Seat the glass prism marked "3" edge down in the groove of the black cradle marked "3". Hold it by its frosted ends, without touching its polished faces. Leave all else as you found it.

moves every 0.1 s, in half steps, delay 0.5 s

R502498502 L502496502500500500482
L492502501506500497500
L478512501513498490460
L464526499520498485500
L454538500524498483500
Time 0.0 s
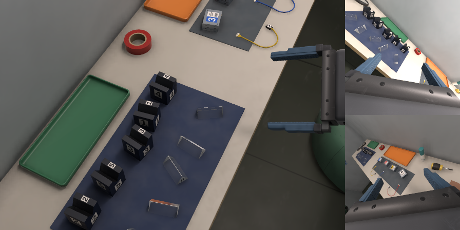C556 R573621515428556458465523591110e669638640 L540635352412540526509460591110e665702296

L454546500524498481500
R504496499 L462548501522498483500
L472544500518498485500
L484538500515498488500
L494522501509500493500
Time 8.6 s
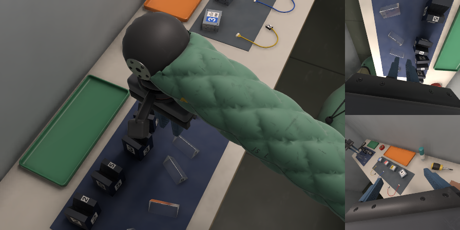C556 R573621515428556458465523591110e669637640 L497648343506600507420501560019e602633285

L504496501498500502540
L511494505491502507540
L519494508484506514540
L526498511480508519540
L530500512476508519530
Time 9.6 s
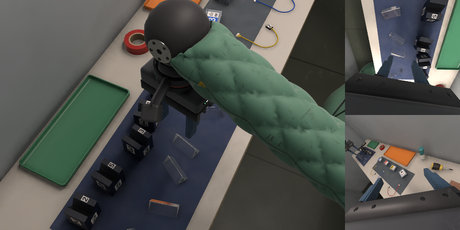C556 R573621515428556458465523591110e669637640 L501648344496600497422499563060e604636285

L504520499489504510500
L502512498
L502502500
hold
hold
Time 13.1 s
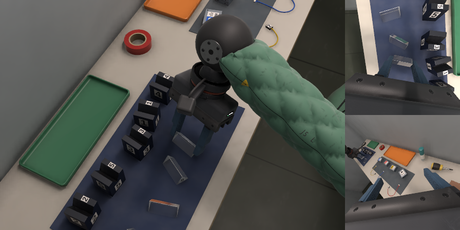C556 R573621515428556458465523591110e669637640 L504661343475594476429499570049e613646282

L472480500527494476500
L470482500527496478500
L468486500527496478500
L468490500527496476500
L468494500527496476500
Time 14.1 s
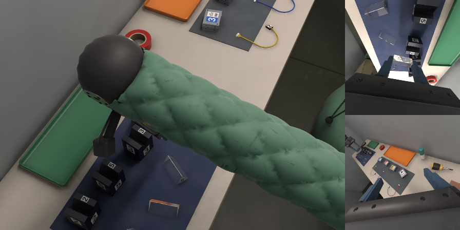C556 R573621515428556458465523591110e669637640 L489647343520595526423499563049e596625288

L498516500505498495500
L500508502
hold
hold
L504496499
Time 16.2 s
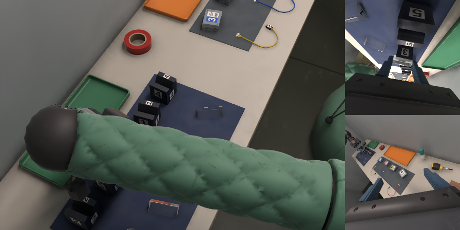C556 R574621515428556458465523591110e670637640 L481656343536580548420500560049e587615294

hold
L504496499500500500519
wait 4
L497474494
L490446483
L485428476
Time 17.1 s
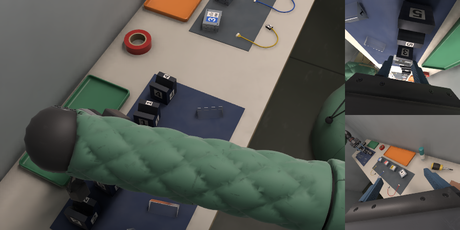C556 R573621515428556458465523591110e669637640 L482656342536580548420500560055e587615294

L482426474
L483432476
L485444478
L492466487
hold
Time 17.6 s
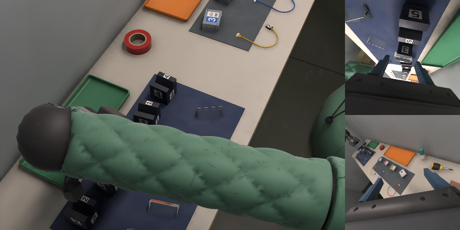C556 R573621515428556458465523591110e670637640 L480651340536580548420500560068e586613295

L504496499
L504496499
hold
hold
hold
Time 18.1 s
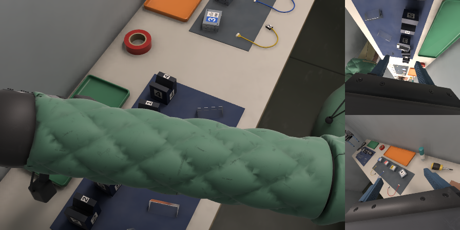C556 R573621515428556458465523591110e670637640 L475636334536580548420500560068e581605299

hold
hold
hold
hold
hold
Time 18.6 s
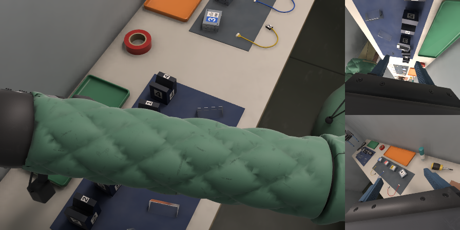C556 R573621515428556458465523591110e670637640 L475636334536580548420500560068e581605299

hold
hold
hold
hold
hold
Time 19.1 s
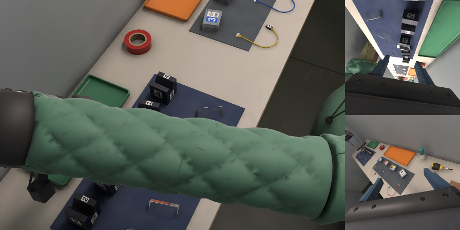C556 R573621515428556458465523591110e670637640 L475636334536580548420500560068e581605299

done
